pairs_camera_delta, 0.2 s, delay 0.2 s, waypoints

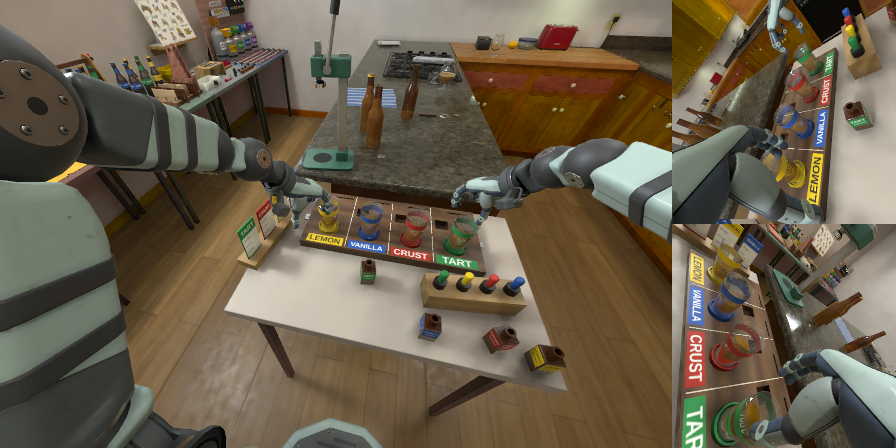R 319 -30 595, 1 70 71, -41 -65 64, 58, tips 13 4 105, 20 75 105, 5 74 105, -9 34 56. L -56 -17 566, 0 70 71, -79 43 -43, 69, tips 13 2 105, 20 -80 105, 6 -80 105, -8 -34 55. Base. Camera 579, 0 -70 -71

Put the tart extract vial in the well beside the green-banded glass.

R: position x=-94 y=+34 z=-10 rotation rx=+0.0 ry=+3.6 rz=+3.8 grip=-6 thumb thumb_x=+0 thumb_y=+3 thumb_z=+0 index index_x=+0 index_y=-4 index_z=+0 middle middle_x=+0 middle_y=-4 middle_z=+0 ring ring_x=+0 ring_y=+0 ring_z=-1 | L: position x=-1 y=+0 z=+0 rotation rx=-0.2 ry=+0.1 rz=+0.2 grip=+1 thumb thumb_x=+0 thumb_y=+0 thumb_z=+0 index index_x=+0 index_y=+0 index_z=+0 middle middle_x=+0 middle_y=+0 middle_z=+0 ring ring_x=+0 ring_y=+0 ring_z=-1 | base forward=+0 left=+0 turn_left=+0.0
